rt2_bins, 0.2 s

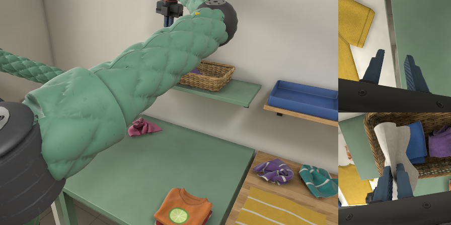R 993 43 1360, 11 12 -99, 1 -99 -12, 9. L 694 291 941, 14 0 -99, -34 -94 -5, 34. Base. Camera -31 -546 1558, 77 43 -46, 50 -87 3

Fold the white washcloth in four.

0 128 129 129 108 127 127 243 128 128 128 128 128 128 175 128 128 128
